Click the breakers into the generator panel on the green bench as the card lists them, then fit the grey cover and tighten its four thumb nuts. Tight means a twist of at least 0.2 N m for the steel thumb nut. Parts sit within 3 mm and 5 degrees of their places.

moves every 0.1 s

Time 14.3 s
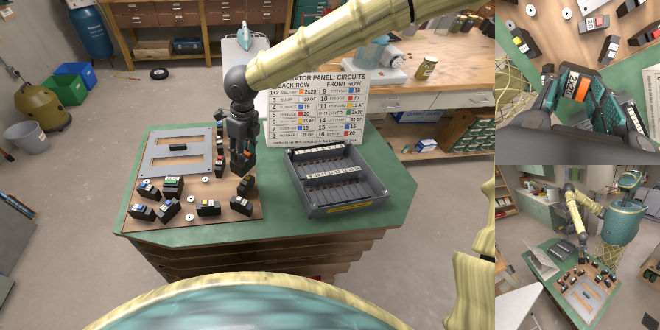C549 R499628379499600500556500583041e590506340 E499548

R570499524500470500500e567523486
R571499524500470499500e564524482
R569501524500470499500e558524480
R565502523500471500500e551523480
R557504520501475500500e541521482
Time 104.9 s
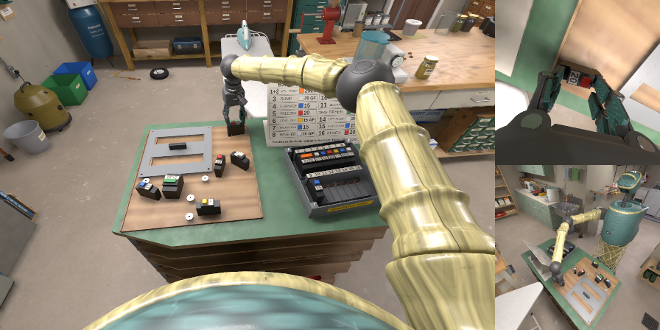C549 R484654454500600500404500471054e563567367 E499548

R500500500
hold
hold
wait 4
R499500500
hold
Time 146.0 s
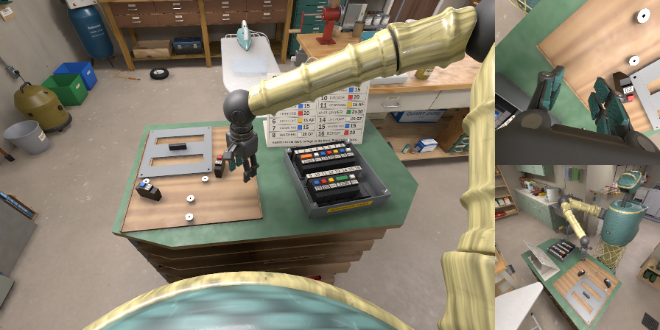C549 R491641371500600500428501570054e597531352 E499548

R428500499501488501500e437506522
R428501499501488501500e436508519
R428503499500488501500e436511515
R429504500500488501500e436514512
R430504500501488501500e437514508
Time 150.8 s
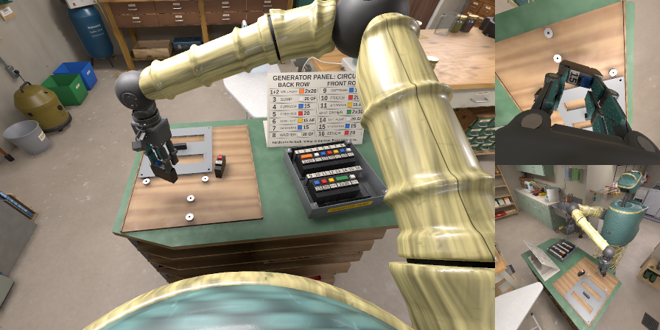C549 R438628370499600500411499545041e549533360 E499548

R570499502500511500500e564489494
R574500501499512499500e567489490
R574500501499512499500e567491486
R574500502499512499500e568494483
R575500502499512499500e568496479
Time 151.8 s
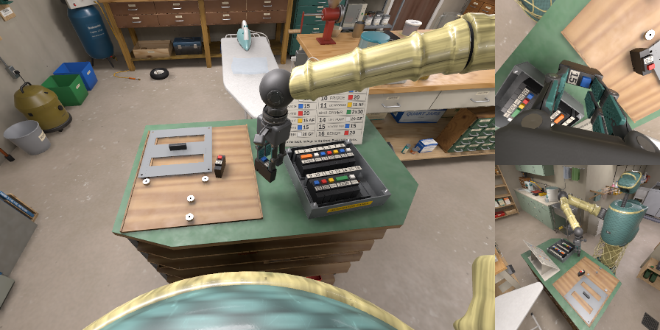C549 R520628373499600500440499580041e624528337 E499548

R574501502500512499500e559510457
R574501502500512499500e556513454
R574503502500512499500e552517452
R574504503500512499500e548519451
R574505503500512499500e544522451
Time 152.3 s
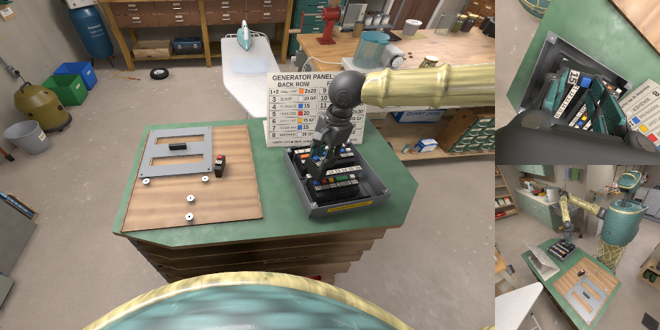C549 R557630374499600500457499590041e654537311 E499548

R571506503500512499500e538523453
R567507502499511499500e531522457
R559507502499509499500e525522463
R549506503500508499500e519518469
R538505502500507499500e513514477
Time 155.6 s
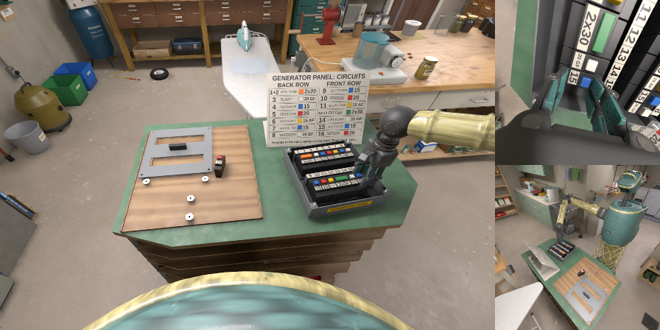C549 R600654376500600500481500598041e673556288 E499548

R499496500
R499495501
hold
hold
R499499500500500500500
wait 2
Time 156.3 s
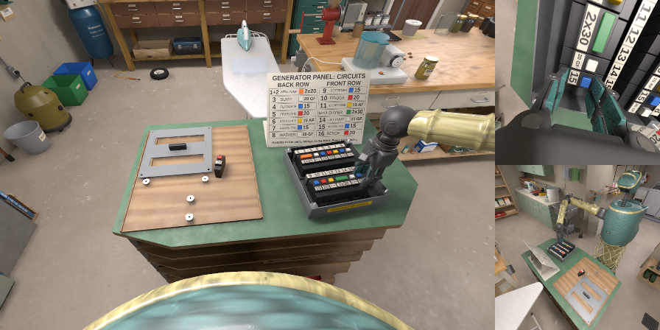C549 R600654375500600500481500598041e673556288 E499548

hold
hold
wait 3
R499500500500500500513
hold
hold
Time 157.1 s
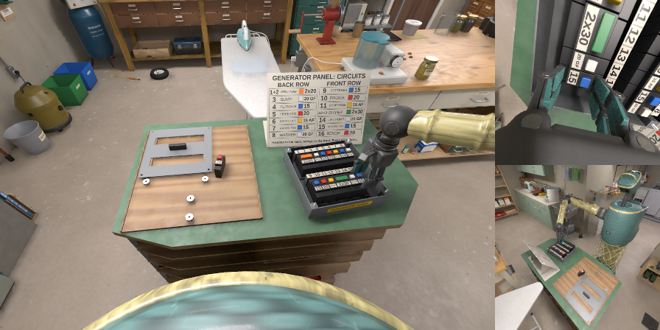C549 R600654375500600500481500598054e673556288 E499548

hold
R500497500
R498489500
R495480501
R490473502500501500500
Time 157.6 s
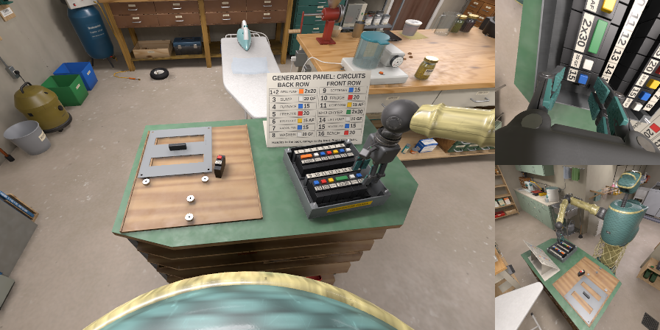C549 R599650376500600500481500598054e673554287 E499548

R483471503
R472480504500502500500
R461491506500503500500e484487528
R450498508500504500500
R441500510500505500500
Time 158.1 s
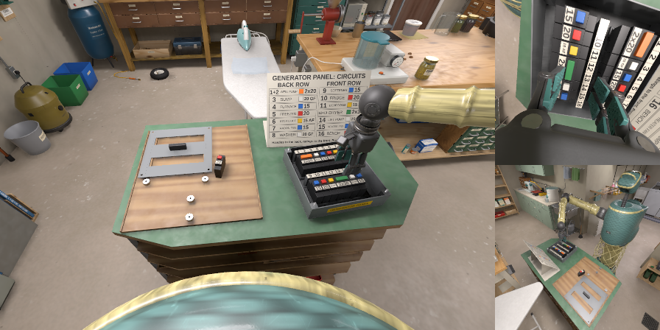C549 R578641379500600501487499599054e665546299 E499548

R433499511500505500500e460479552
R428499512500505500500e455483554
R426499512500506501500e450485553
R426500512500506501500e445486551
R426500513500506501500e442489548
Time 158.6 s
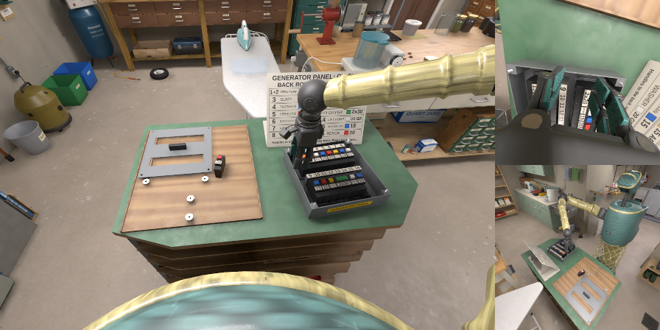C549 R539641386500600500498500600054e638536328 E499548

R426500513500506501500e441493544
R426500513500506501500e440496540
R426502512500506501500e437498537
R428503513501506500500e438502533
R433505512501505500500e440505528
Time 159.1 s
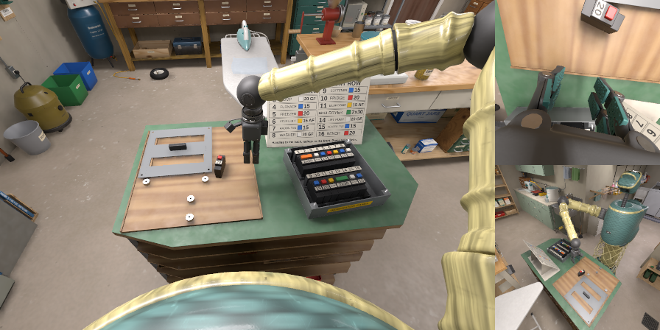C549 R498642392501600500509500600054e604534350 E499548

R441506511501504501500e448505521
R451506509501504501500e456506516
R463505507501503501500e466507512
R474505505501502501500
R484504503
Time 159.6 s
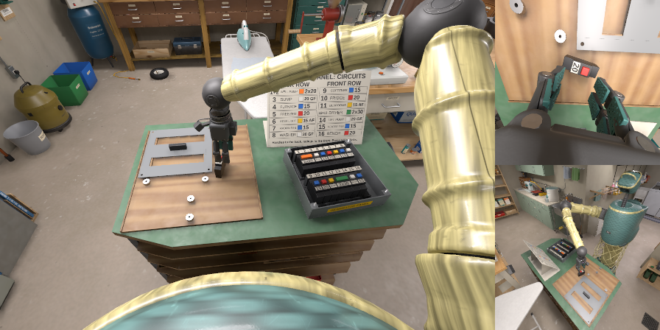C549 R477646396500600500515500599054e581537359 E499548

R492501502500501500500
R497500501
hold
hold
hold
hold
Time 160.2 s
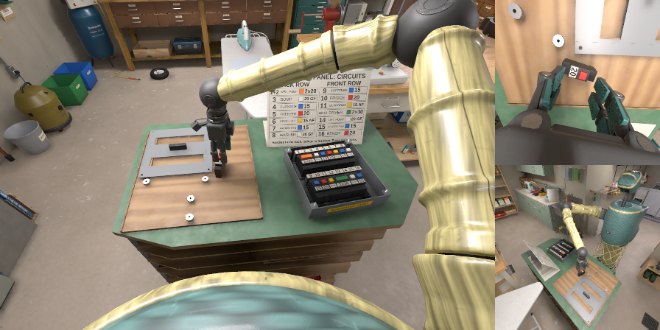C549 R475646396500600500515500599054e578537359 E499548

hold
R501500500
hold
hold
hold
R501510499500501500500
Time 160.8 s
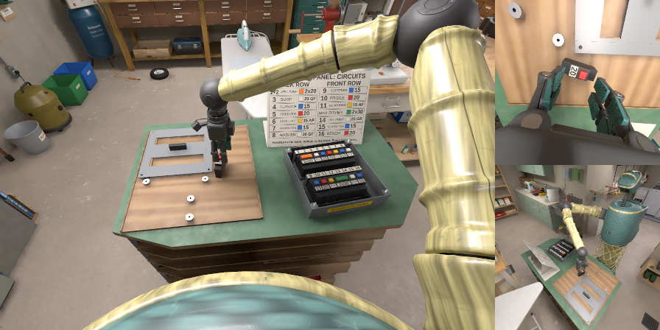C549 R476646396500600500516500599054e578537359 E499548

R501520499
R500522499500501501500e499513504
R500517500e500513504
R500509500
hold
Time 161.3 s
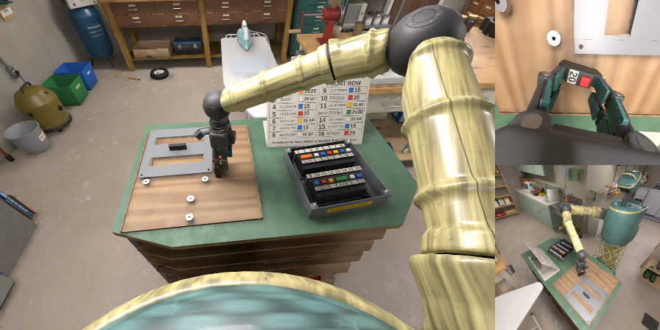C549 R476655396499600500517500599054e578542361 E499548

hold
R500500500500500500477
hold
hold
hold
hold
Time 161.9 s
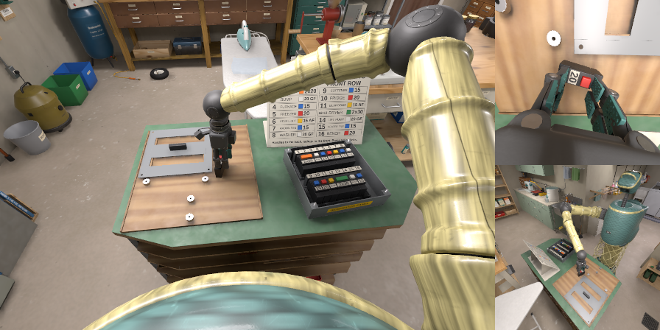C549 R476655396499600500517500599041e578542361 E499548

hold
R500494499
R500485499
R500469500e505484494
R500455499e508478491
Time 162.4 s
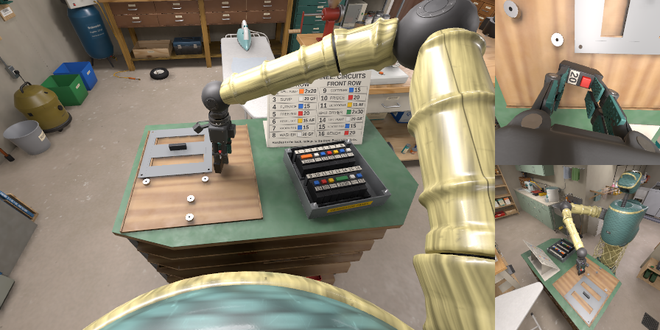C549 R476645396499600500517500599041e579538359 E499548

R505451498e511476489
R510456498500499499500e515478488
R519469497500498499500e521486489
R529484496500498500500
R540493494500497500500
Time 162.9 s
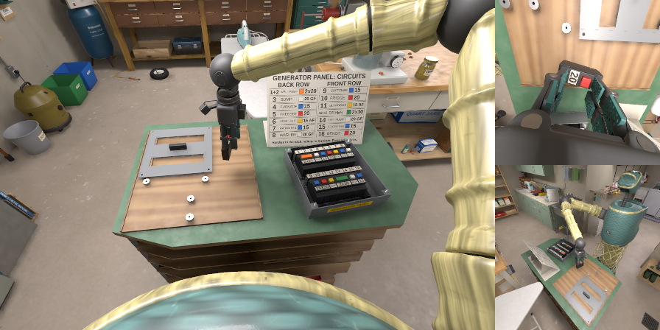C549 R487628394500600501514499599041e590528353 E499548

R549498492499496500500e544499483
R558500491499495500500e554503479
R565500490500495500500e558504473
R570499489500495500500e561504467
R571500488499494499500e561508464
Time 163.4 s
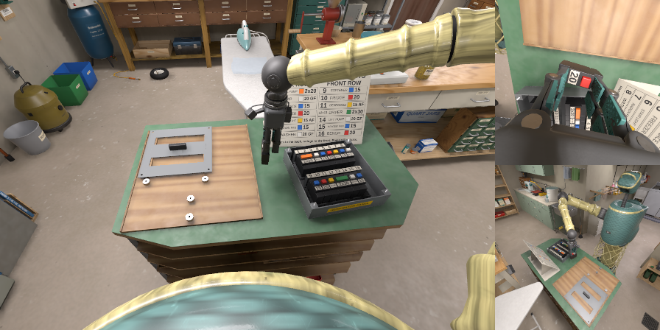C549 R521628389499600501504499600041e620529339 E499548

R571499489499494499500e558509461
R571501489500494499500e556512457
R572500489500494499500e554514454
R572500489499495499500e551517452
R571501490500495499500e547519450
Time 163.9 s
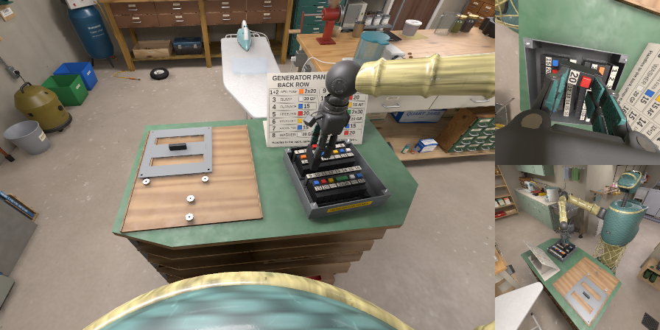C549 R561628383499600500493500600041e651537315 E499548

R570503489500494499500e543522449
R567505490500494499500e538524451
R564507491500495499500e532524454
R556508492499496499500e525522461
R546507493499496499500e518520469
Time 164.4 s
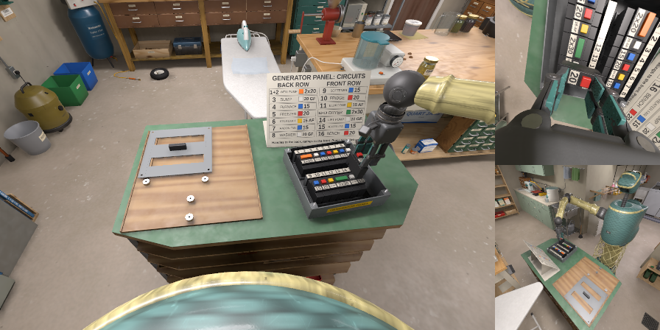C549 R593632378499600500484500599041e671550289 E499548

R535506495500497499500
R526506497
R516503498500499499500
R508501499
hold
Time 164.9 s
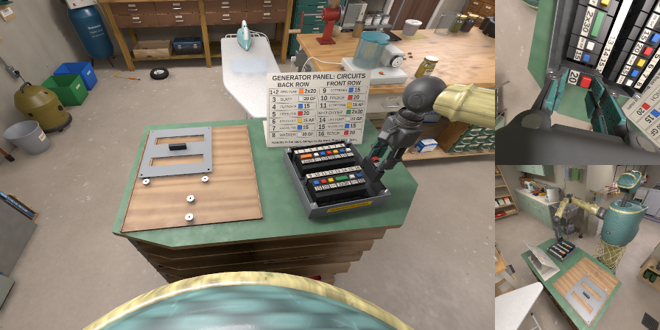C549 R607635376500600500481500598041e676556280 E499548

hold
hold
hold
hold
hold
R498499500
hold
R499499500
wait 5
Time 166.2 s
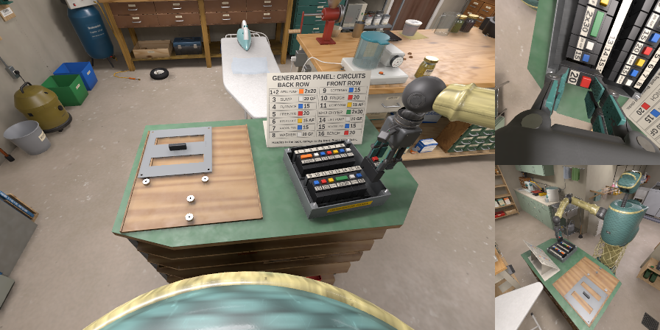C549 R607635377500600500481500598041e676555280 E499548

R500510500500500501500
R500522500
R500529500500500501500
R499529500
R499523500
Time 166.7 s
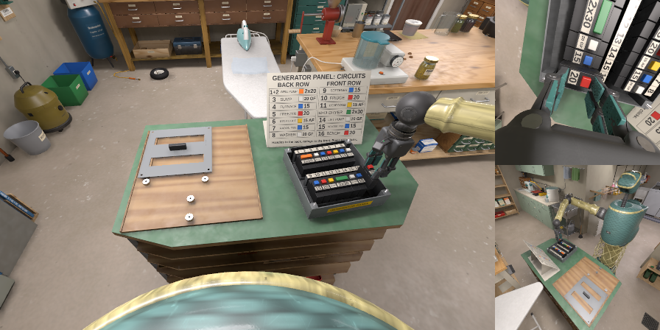C549 R607645377499600500481500598041e675557282 E499548

R499518499
R499514499e499506504
R498512499
R499512500
R499511500
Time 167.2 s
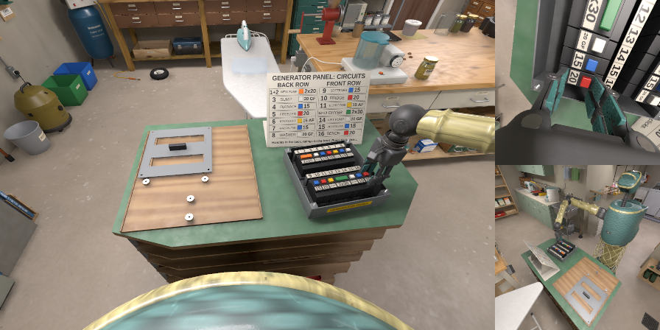C549 R607654377499600500481500598041e675559284 E499548

R499510500
R499509500
R500503500
R500497500
R500496500
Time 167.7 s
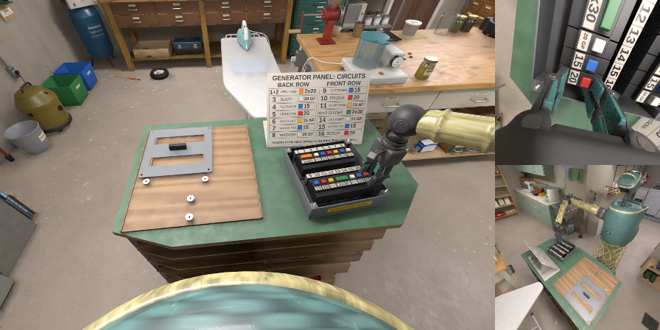C549 R607654376499600500481500598041e675559284 E499548

hold
R499495501
hold
R499499500500500500500
hold
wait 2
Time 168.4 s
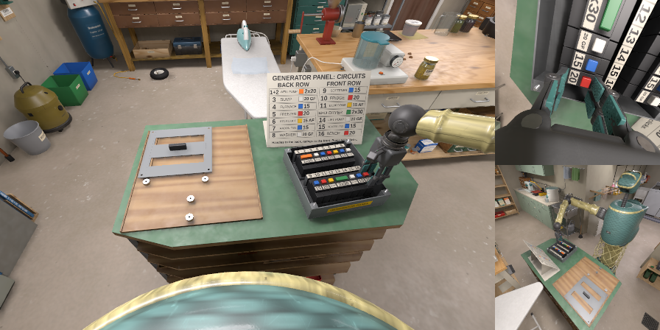C549 R607654377499600500481500598041e675559284 E499548

R500499499500500500513
hold
hold
R499500500
R499499500
R499493500
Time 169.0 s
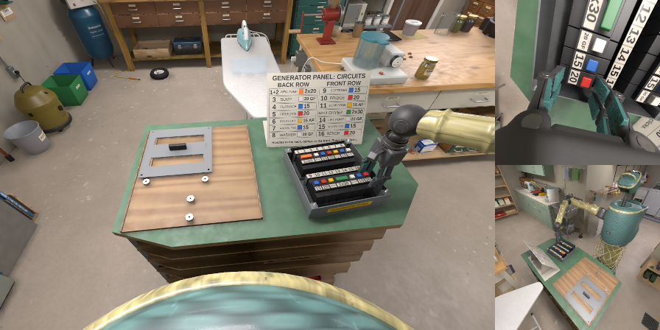C549 R607654376499600500481500598054e675559284 E499548

R498484501500500500484
R493475502
R486471503500500500481
R477479506
R468490508e487488525
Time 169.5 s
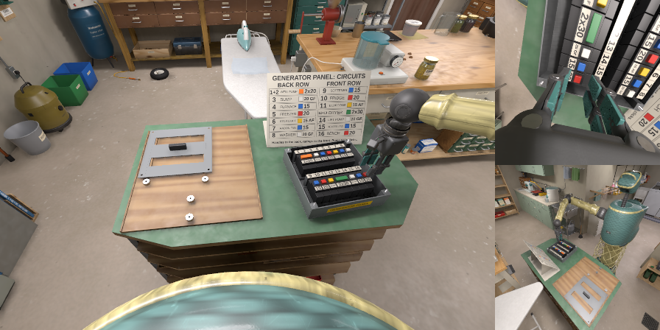C549 R601643378499600500481500598034e673554286 E499548

R457497511e481486535
R448500514500501500500e474483544
R439499516e467480550
R432499517e460480554
R429499518500501500500e456483554
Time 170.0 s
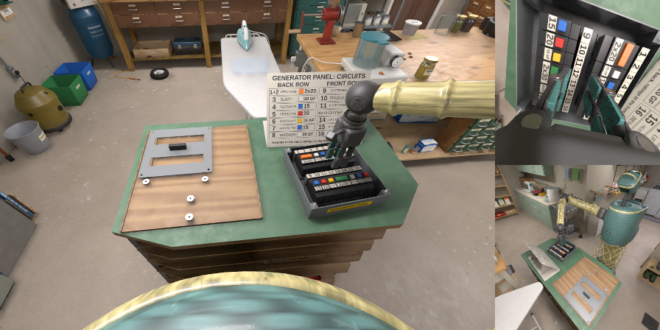C549 R571642386499600500482500598034e657544311 E499548

R429499519e451486553
R429500519500501501500e448489550
R428499519501501501500e446491547
R428499519501501500500e444494544
R429499519e442497540
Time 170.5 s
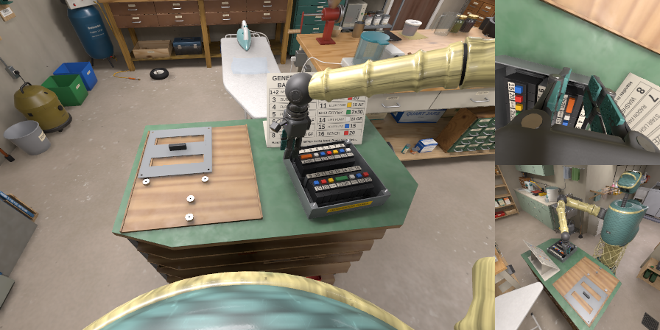C549 R532642396500600499484501599034e627538339 E499548

R428500519501501501500e441499536
R429500519e439501533
R429500519501501501500e438504530
R428501519e437507527
R428503520501501500500e434510524
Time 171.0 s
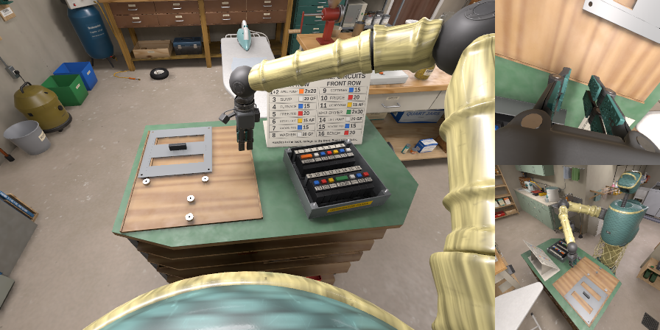C549 R492642406500600499485500599034e592539357 E499548

R429505520e433512520
R429509519501501500500e432517517
R429511520e432520513
R431513519501501501500e431523510
R434514518e435524505
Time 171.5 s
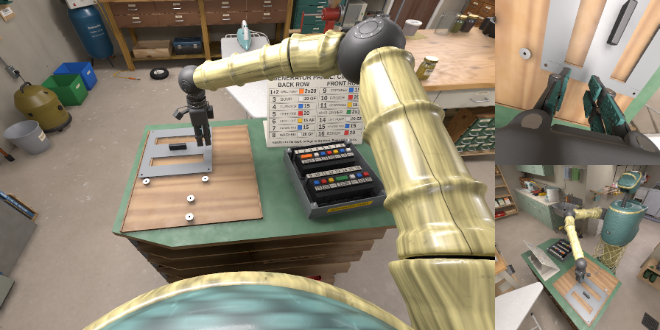C549 R453647416500600499487501599034e554549365 E499548

R442514517e441524501
R451513514502501500500e448523498
R463510511
R472507509
R483504507
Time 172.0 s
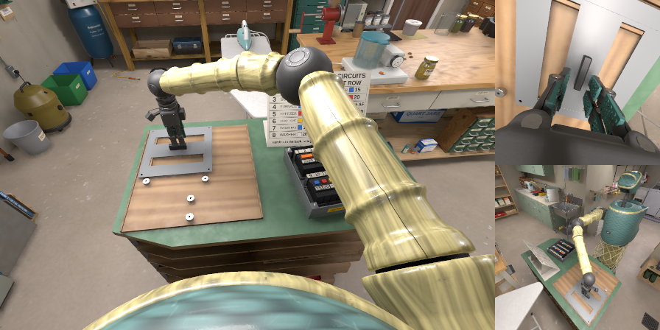C549 R428653423501600499488501599034e527561364 E499548

R491503504501500501500
hold
R500500501
hold
hold
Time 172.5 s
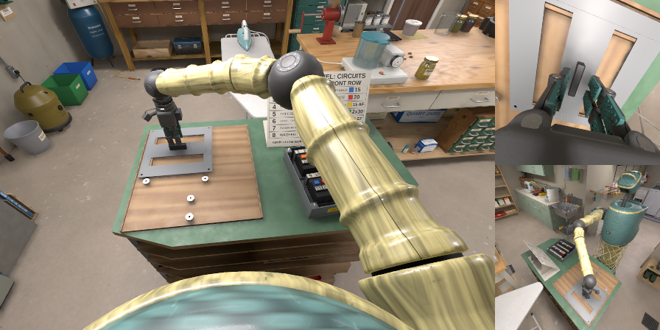C549 R425654424500600500488500599034e524562363 E499548

R500510499500501500500
R500519499500502500500
R499522499500502500500e497514501
R499518500e498513501
R500511499
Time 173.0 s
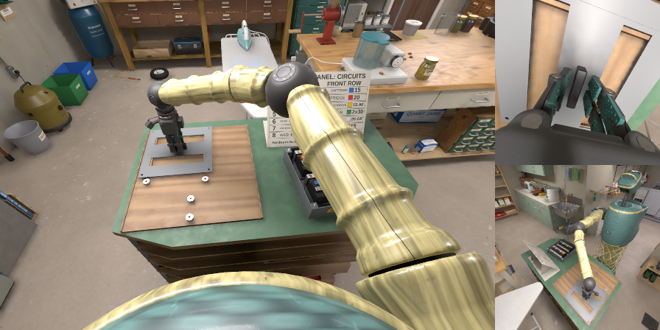C549 R425664423500600500490500600034e523567364 E499548

hold
hold
R500500500500500500473
hold
hold
hold
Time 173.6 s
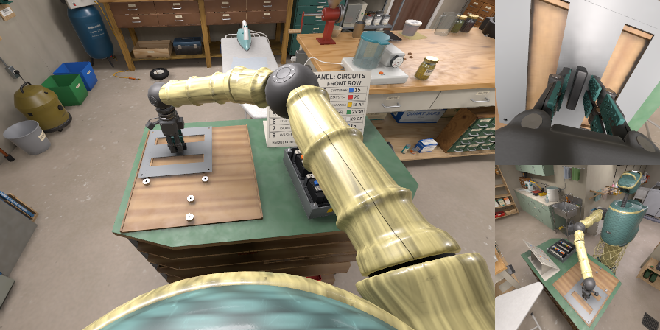C549 R425664423500600500490500600034e523568364 E499548

hold
hold
hold
hold
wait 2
R501493499
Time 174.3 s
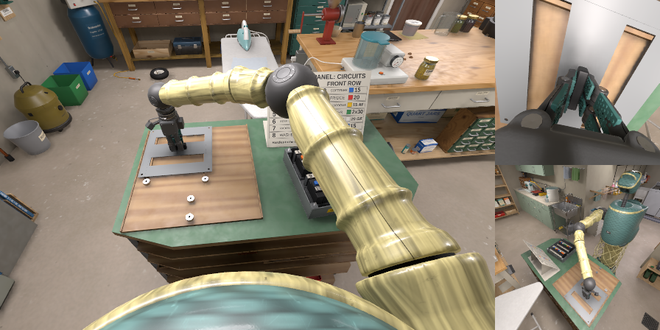C549 R425664423500600500490500599016e523568364 E499548

R502484498
R506467496
R512452492e521469501
R520450487500499500500
R527459482
